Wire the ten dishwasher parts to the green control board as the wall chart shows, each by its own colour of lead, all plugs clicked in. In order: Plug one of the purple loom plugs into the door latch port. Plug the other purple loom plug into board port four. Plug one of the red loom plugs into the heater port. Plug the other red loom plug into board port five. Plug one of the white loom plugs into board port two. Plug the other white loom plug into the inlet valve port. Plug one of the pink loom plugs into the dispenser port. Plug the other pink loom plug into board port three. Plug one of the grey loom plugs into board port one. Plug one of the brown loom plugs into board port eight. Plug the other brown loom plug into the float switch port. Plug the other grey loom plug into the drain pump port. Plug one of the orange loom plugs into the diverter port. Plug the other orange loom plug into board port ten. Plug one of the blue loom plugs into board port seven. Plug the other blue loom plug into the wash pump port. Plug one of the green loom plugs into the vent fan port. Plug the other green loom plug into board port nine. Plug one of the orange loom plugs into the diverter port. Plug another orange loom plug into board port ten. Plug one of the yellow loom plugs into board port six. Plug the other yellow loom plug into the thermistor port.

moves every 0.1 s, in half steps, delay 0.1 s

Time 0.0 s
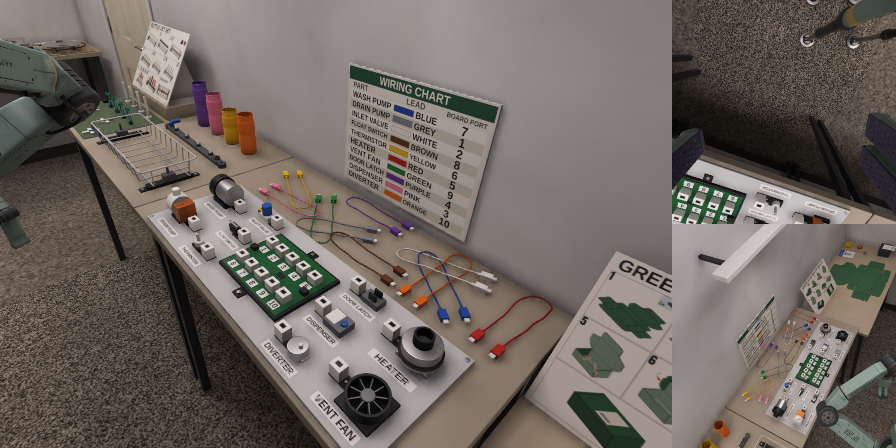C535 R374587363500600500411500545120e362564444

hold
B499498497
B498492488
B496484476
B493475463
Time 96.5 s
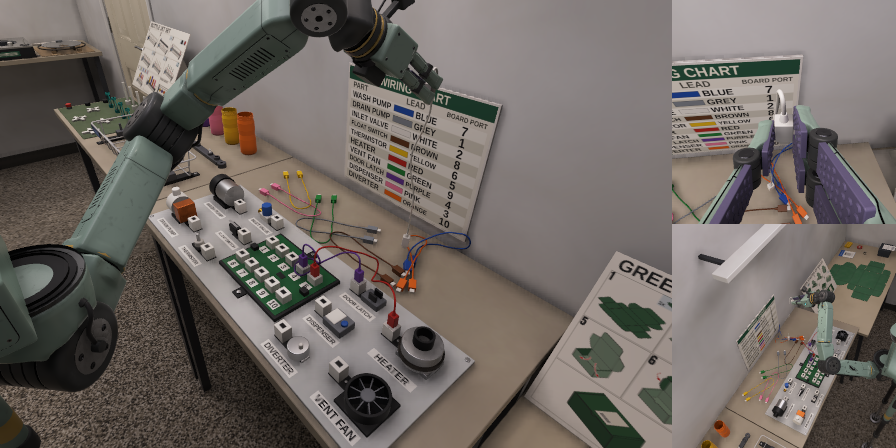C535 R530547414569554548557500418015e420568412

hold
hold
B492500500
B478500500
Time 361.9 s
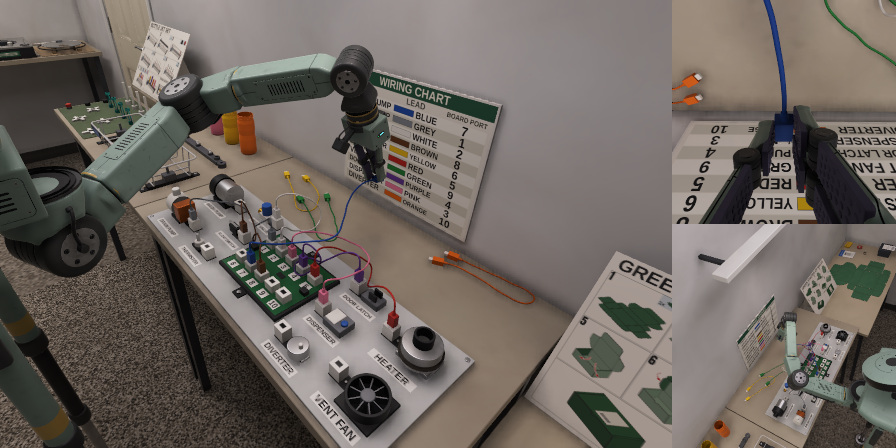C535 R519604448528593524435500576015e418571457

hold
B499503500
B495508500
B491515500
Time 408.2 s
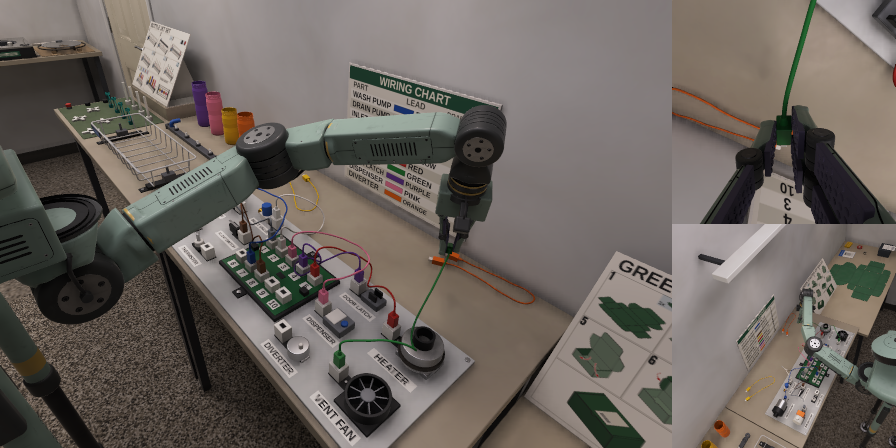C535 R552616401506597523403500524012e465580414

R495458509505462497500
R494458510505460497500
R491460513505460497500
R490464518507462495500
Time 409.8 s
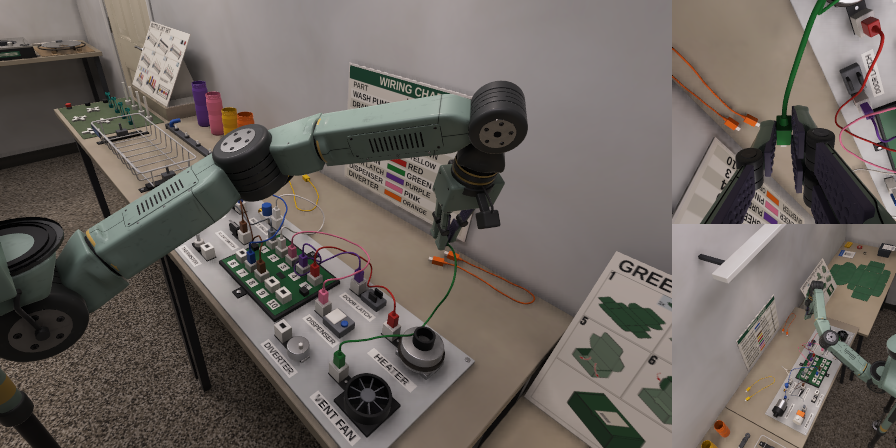C535 R543604386499596529402504482012e461573391

B442463501
B439462500
B440463500
B440463500
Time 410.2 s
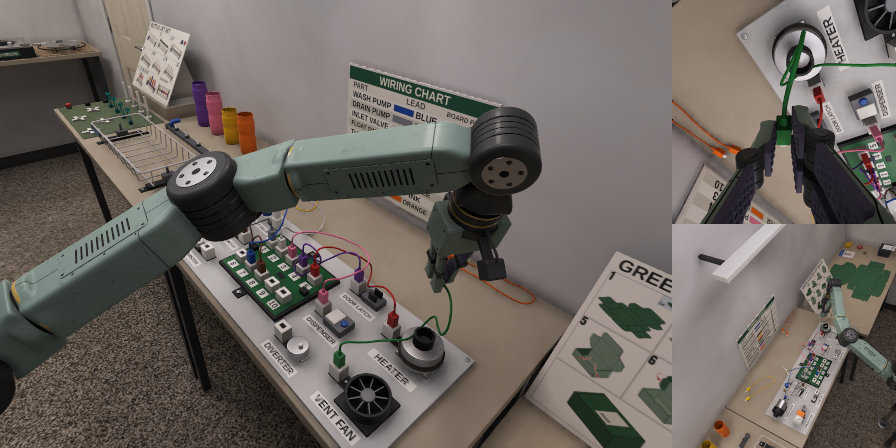C535 R534603355499596530402504482012e451573358

B442463501
B444465500
B449468500
B454471500
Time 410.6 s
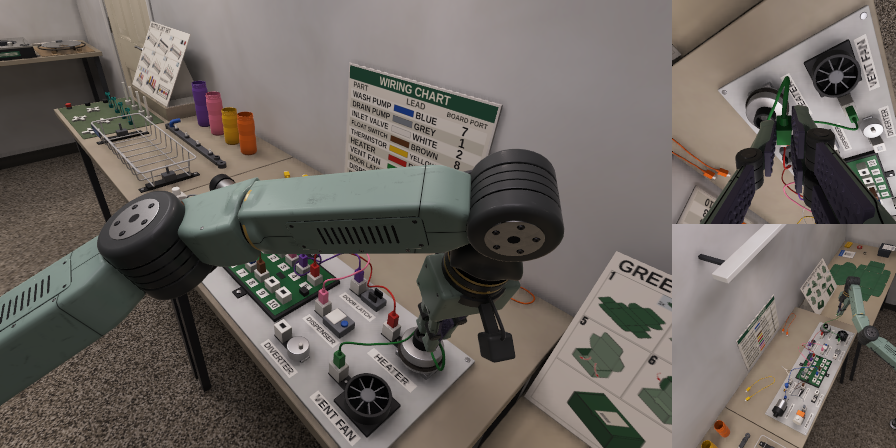C535 R526603329499595530402504482012e443573332

B460475500
B468480500
B477486500
R502502504 B486491500
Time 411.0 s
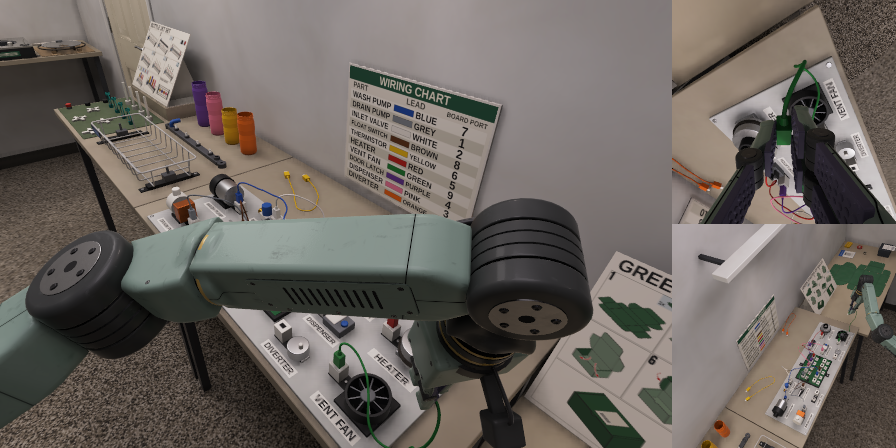C535 R521603314499595530402504482012e438573316

R502502501497500500500
hold
R500502503
hold
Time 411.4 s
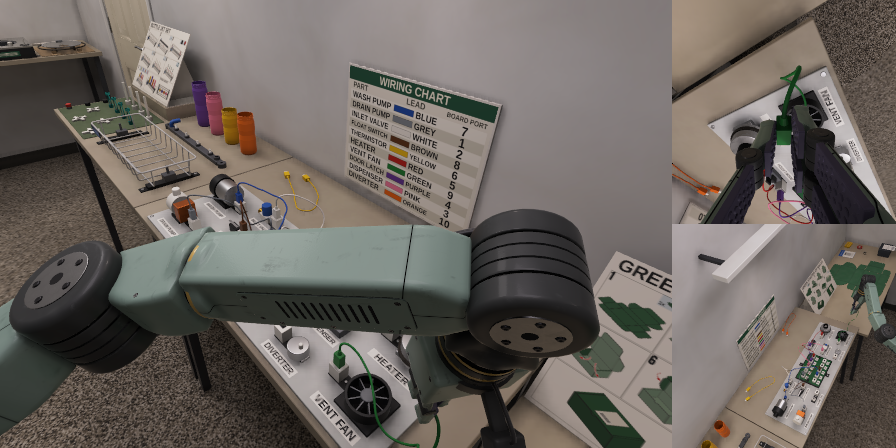C535 R521604312499596529402504482012e438573315

hold
hold
hold
hold
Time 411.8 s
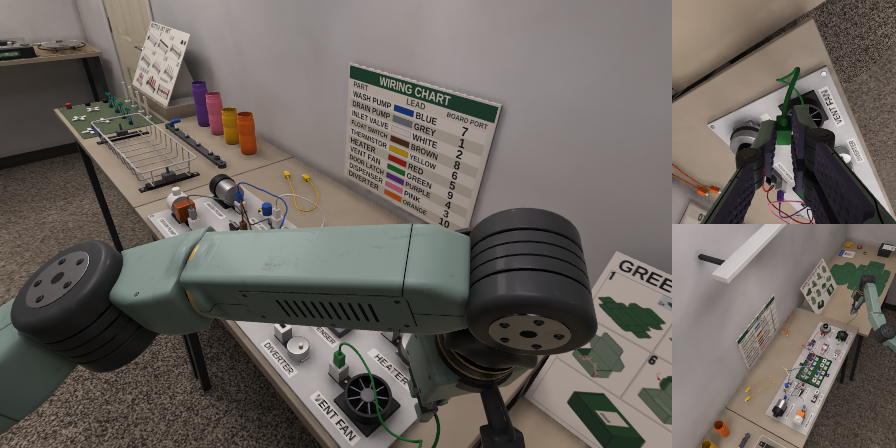C535 R521604312499596529402504482012e438573315

R491490513503484497500
R482484527504468495500
R477486535507460495500
R477494535508460494500
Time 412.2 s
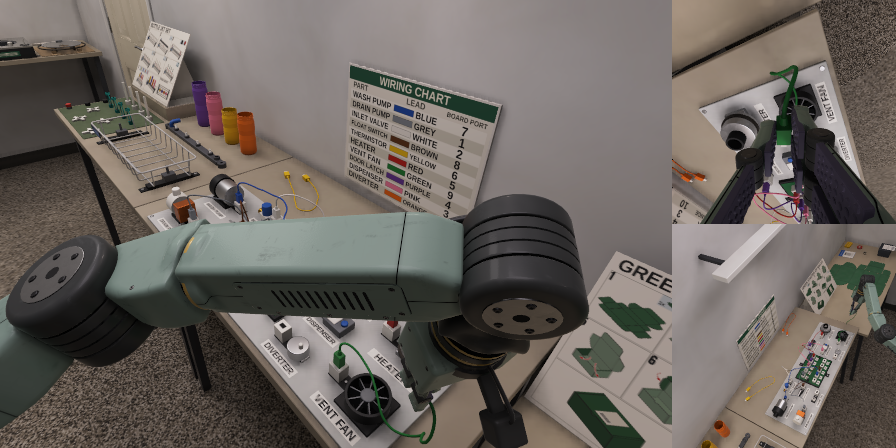C535 R518601316496595531407507465012e437571316

R478500537508460494500
R475500537508462494500
R475500537508462494500
R477500535509462492500
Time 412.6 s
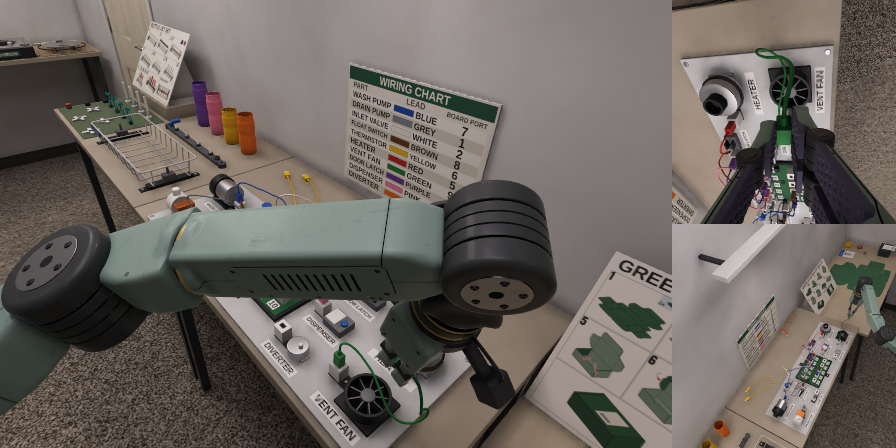C535 R513601324492593535420515441012e434571320

R477500538511462491500
R475500537511462491500e484488515
R475500537511462491500e484486512
R477500535511462491500e482488511
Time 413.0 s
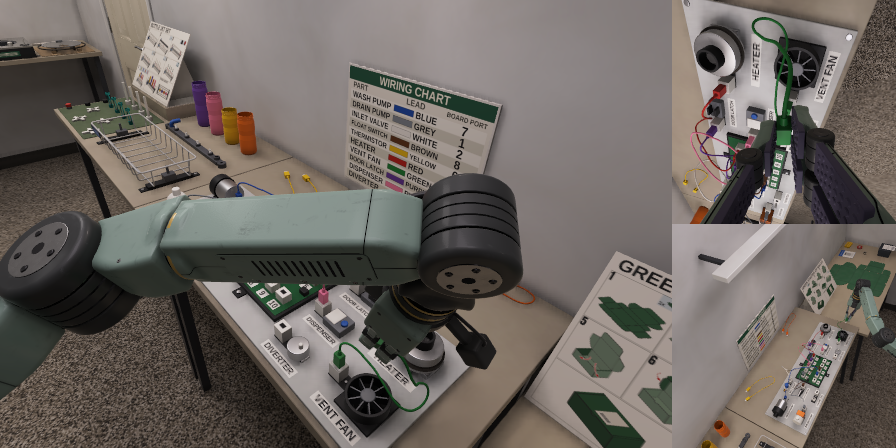C535 R508601331487591539440524424012e430569323

R475500537512462492500e485490511
R475500537512462492500e485492511
R477500535512462489500e484492512
R478500537513464488500e484494512
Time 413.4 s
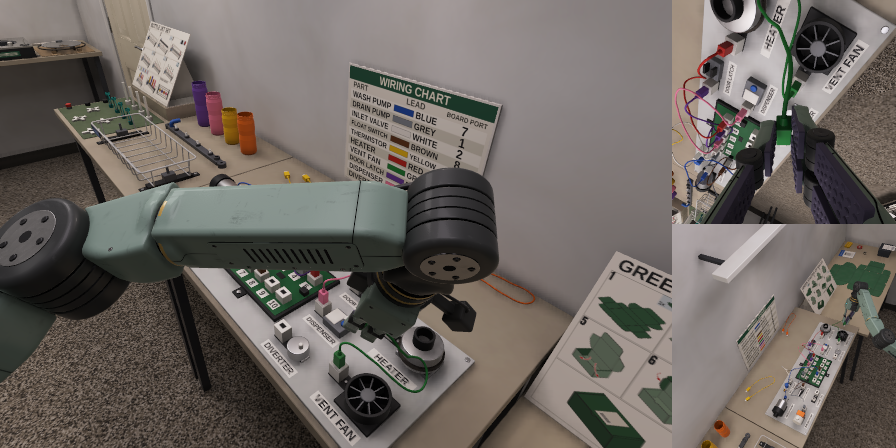C535 R504601338483589542461533414012e428567325

R477500538513464488500e484494512
R475502537515464489500e482494511
R477500535515464489500
R475500537515464489500
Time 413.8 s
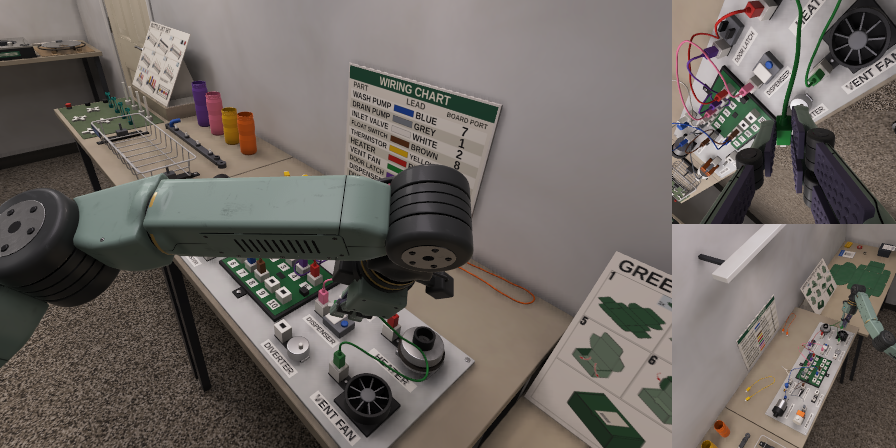C535 R498602347478586547491546412012e423566328

R475500537513466488500
R475500537516466488500
R477500535518466486500
R477502535518464486500
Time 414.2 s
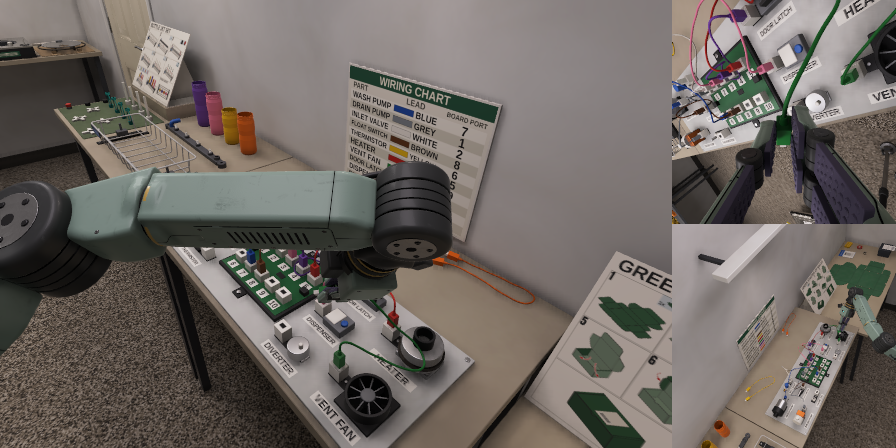C535 R494602353474583550514554417012e421565330

R477502535518466486500
R477500535516468488500
R486500522509480492500
R495500509
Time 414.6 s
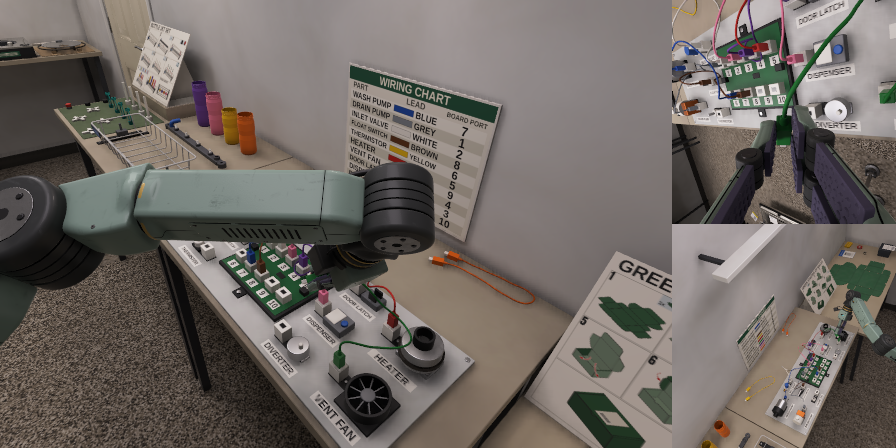C535 R489602361470580553538561430012e418565332

hold
hold
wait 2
R502500501501500498500
hold
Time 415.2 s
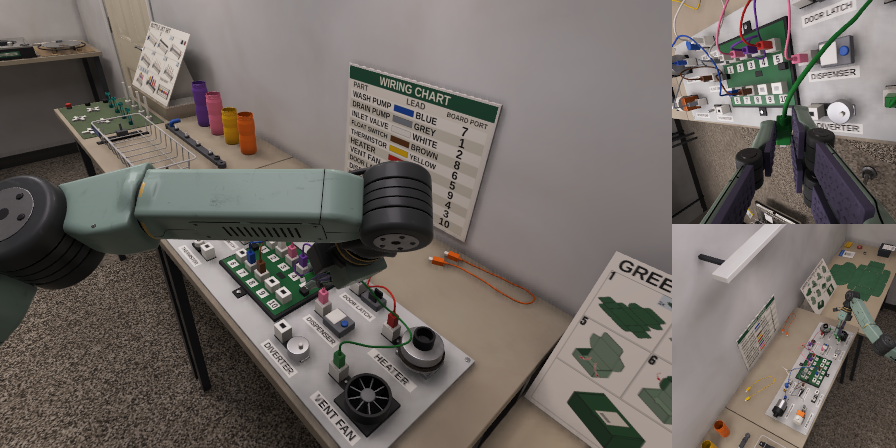C535 R489602361470579553539561431012e418565332

hold
hold
R490500515507486495500
R481500531513474488500
R476500540519468485500
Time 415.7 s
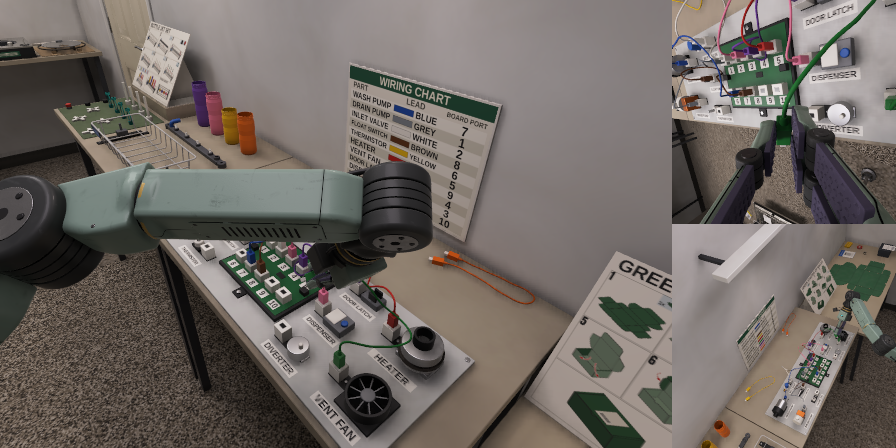C535 R489602362469579553541561433012e418565332

R477500535519468485500
R477500535520468483500
R475502537520468483500
R474500539522468484500
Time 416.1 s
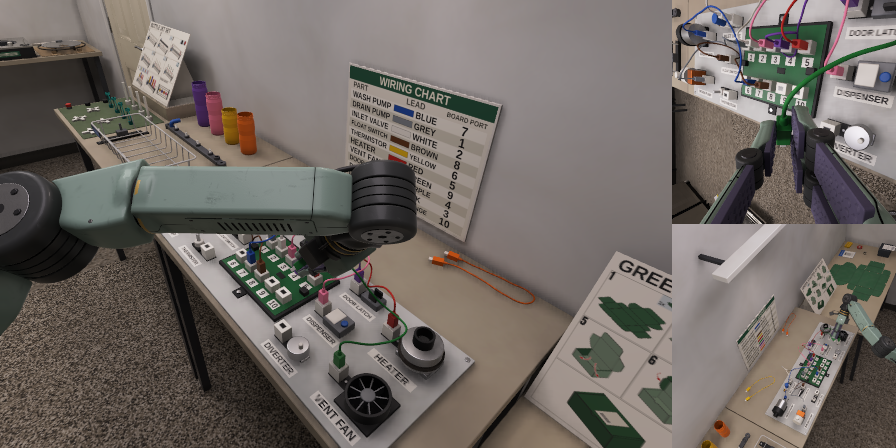C535 R483602371465575557564563456012e414565335

R475500537522470484500
R477500535522470484500
R477500535520470483500
R475502537521470482500
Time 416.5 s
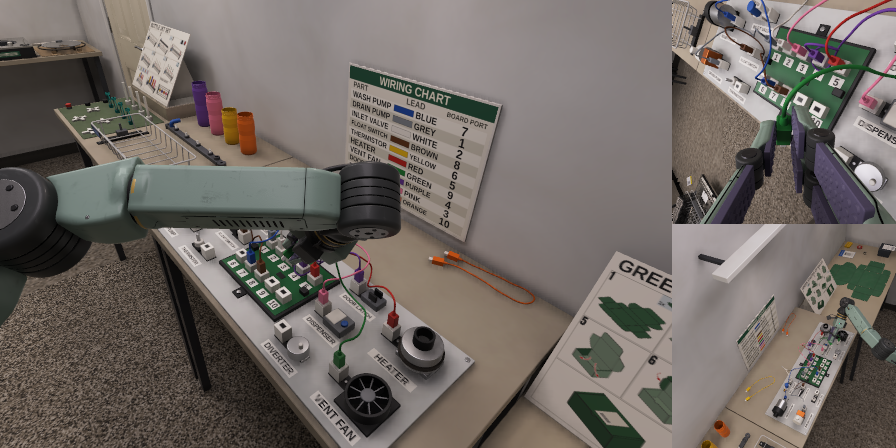C535 R478602377461571559577560478012e412565336

R475502537523472483500
R477502538523472483500
R478504537523472483500
R477510535524472481500
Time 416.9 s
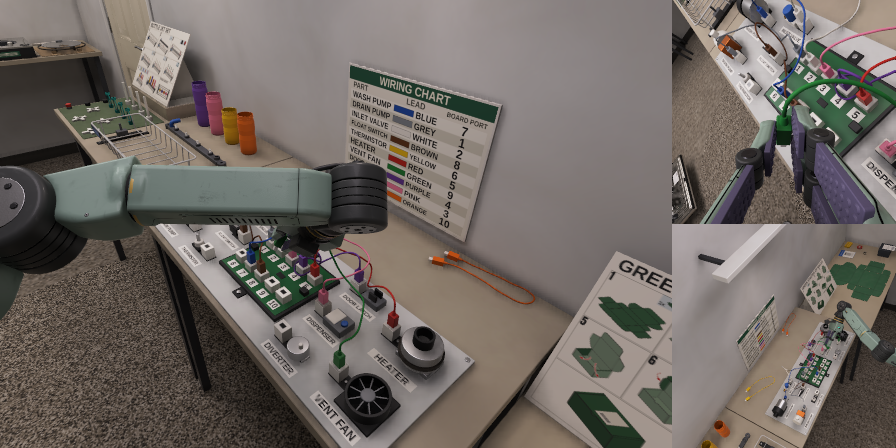C535 R473602385457566561586552504012e410566338

R478518534524474481500
R483526528524474481500
R487534521524474481500
R491540513524476481500
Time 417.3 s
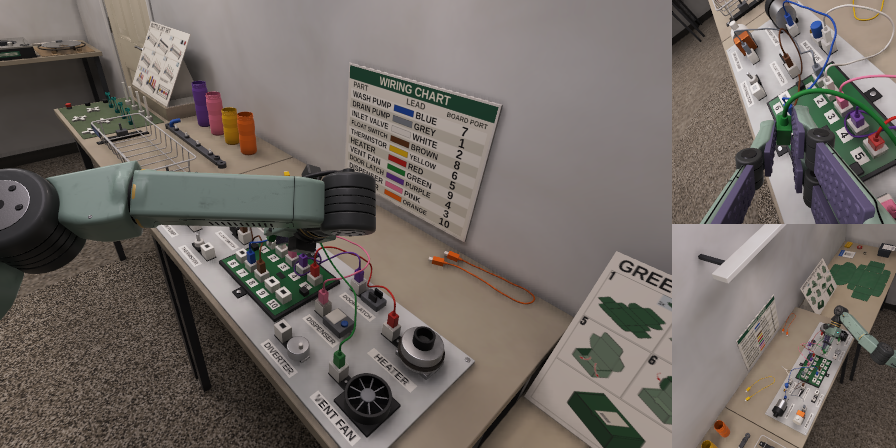C535 R469607392453561564588535532012e408569341

R494546510526476480500
R496546507527476481500
R496548505526476480500
R495562506526476480500
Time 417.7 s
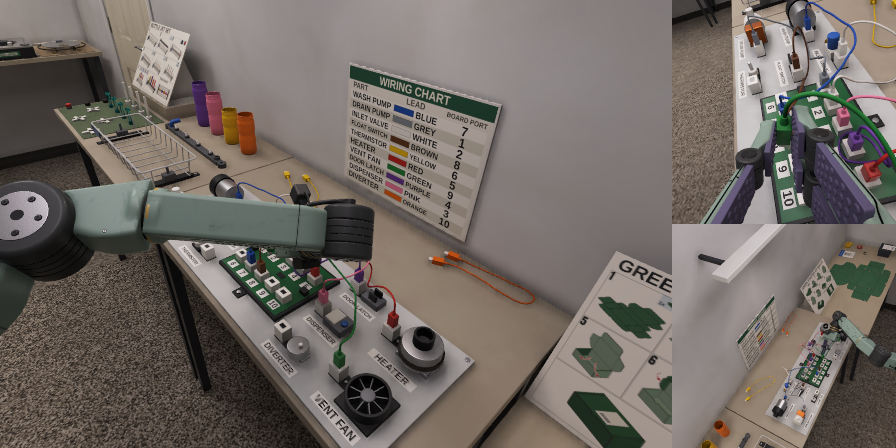C535 R467616394449555566584515552012e409575343

R495572509524478481500
R498554506516486488500
hold
hold
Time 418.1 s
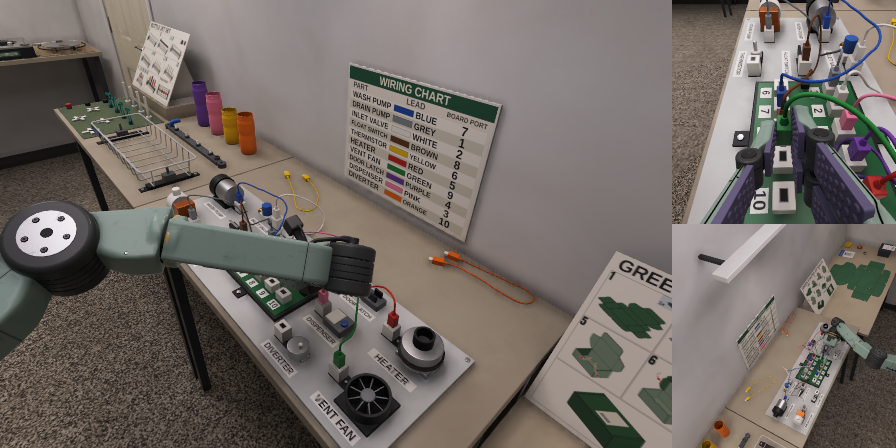C535 R467627395446551567577498563012e411581345

R500498500
hold
R500502500
R500514500498498499500
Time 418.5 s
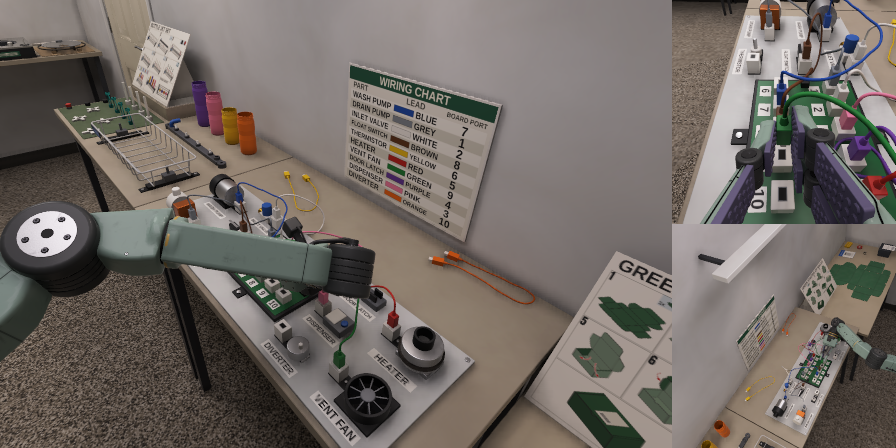C535 R467627395447551567577498563012e411581345

R500526500495496496500e504504498
R500526500e507496495
R501516498e505492494
R501510498
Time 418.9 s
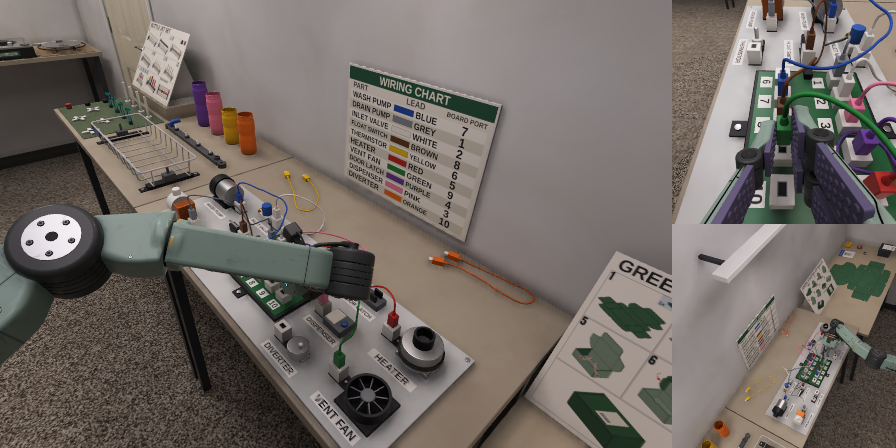C535 R467632395446553565576498565012e412581344

R500512500
R499514502498500499500
R499516502
R499520502495502496500
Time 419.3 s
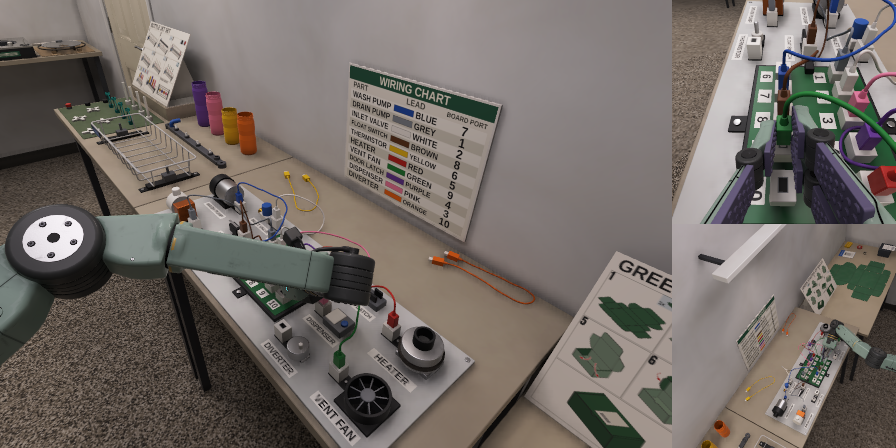C535 R467634395446554565576498565012e412581344

R499526502493502496500
R499524502493500496500
hold
hold
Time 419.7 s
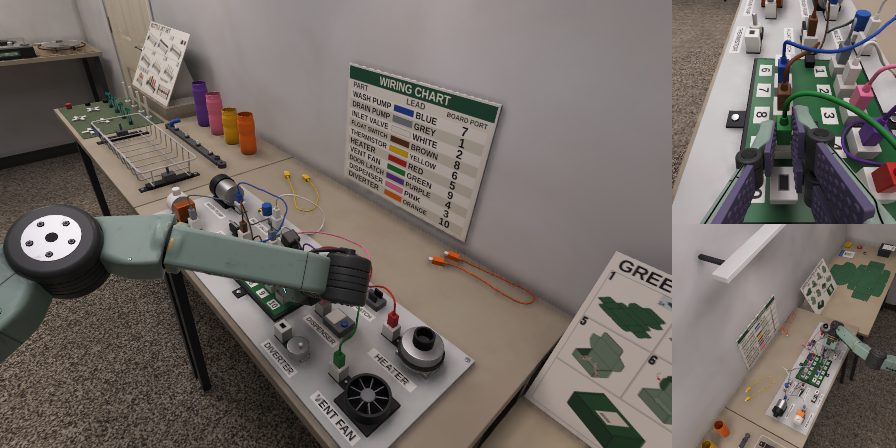C535 R466635395447555564576498565012e411582345

R500508503496500499510
R500502503496500499511
R497496503
hold
